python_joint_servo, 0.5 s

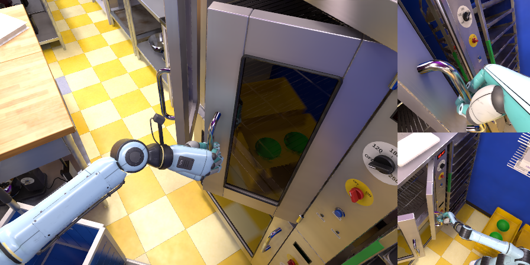R joints -59 -19 -6 111 139 -41 -66, 569 397 1269, 24 79 -56, 96 -29 0, 0, tips 17 51 146, 25 59 149, 5 58 147, -14 71 144, -33 60 130. Camera 645 -92 1930, -15 62 -77, 97 24 0
arm.servo_j([-1.035, -0.337, -0.110, 1.945, 2.434, -0.719, -1.146])
arm.gripper.move(0.000)
arm.move_thumb(0.017, 0.051, 0.146)
arm.move_index(0.025, 0.059, 0.149)
arm.move_middle(0.005, 0.058, 0.147)
arm.move_ring(-0.014, 0.071, 0.144)
arm.move_little(-0.033, 0.060, 0.130)

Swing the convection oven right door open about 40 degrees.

arm.servo_j([-0.987, -0.370, -0.117, 1.962, 2.504, -0.714, -1.229])
arm.move_thumb(0.024, 0.079, 0.133)
arm.move_index(0.023, 0.041, 0.139)
arm.move_middle(0.005, 0.052, 0.144)
arm.move_ring(-0.014, 0.066, 0.142)
